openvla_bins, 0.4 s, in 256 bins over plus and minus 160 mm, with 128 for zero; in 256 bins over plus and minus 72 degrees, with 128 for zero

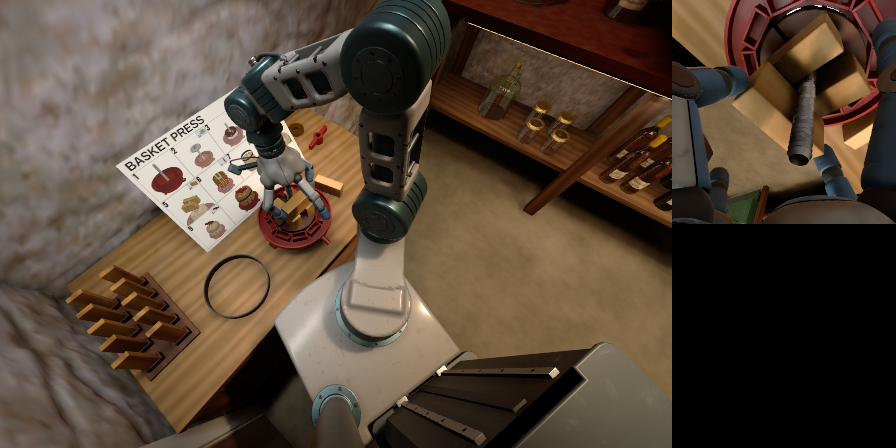R -102 -62 702, 19 58 79, 59 -71 38, 87, tips 0 -52 157, 98 0 155, 0 53 158, -97 0 156. Base. Camera 738, 0 -47 -88

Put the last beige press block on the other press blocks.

128 124 121 128 128 128 144 128 127 128 139 128 122 128 129 128 118 128 123 128 128 128
